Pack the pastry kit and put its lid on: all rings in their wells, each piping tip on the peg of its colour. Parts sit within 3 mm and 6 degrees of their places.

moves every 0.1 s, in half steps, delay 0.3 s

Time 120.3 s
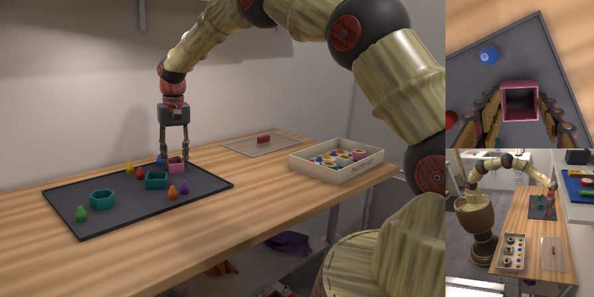C520 R465603507500600500595500530047e523489429

R587450508499492499500
R606472510499490499500
R609482511500490500500
R610492509500492500500
R609494508499492499500
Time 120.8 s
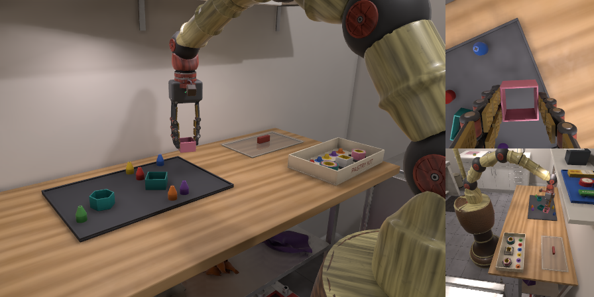C520 R477585508500600501594500535047e532477426

R610496509500490497500
R610498509500490497500
R610496509500492500500
R609494511500492500500
R610496509500490497500
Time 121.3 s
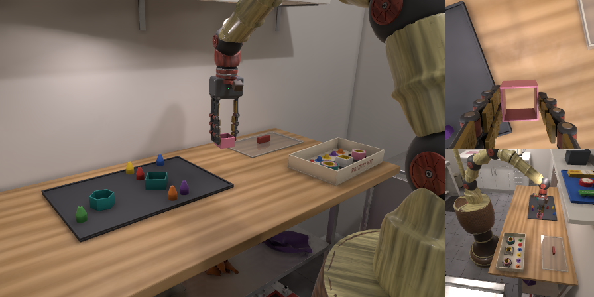C520 R507583512499600500590501543047e547469425

R610496509500490497500
R609496508501492499500
R609496511501492499500
R609496511501490499500
R610498509499490499500
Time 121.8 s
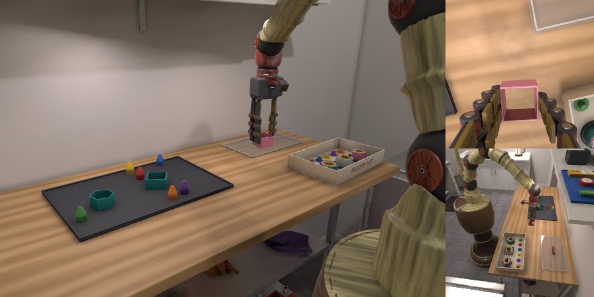C520 R537583515499600500586501551047e561465425

R610498509499492499500
R609500511501492499500
R607504509501490499500
R607506509501490499500
R599510509501492499500
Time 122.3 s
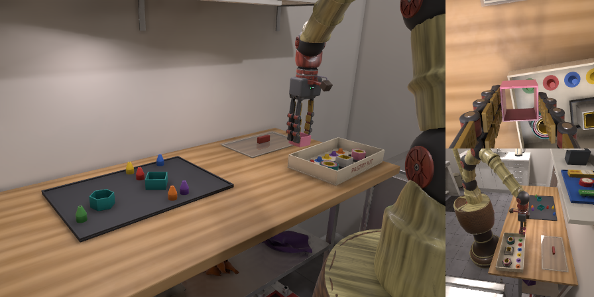C520 R567583519499600500581501558047e574465426

R587512508501494499500
R571516505500494497500
R554514505
R537514501501496499500
R523510501
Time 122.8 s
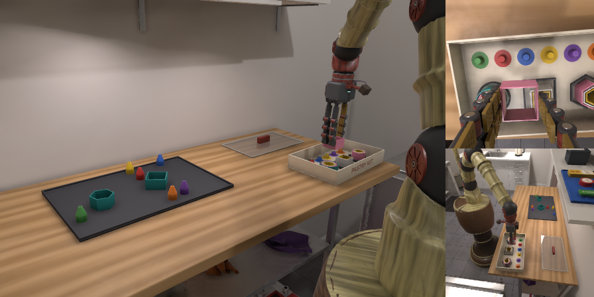C520 R595587523499600500576501565047e587468430

R511504498
hold
hold
hold
R500510497
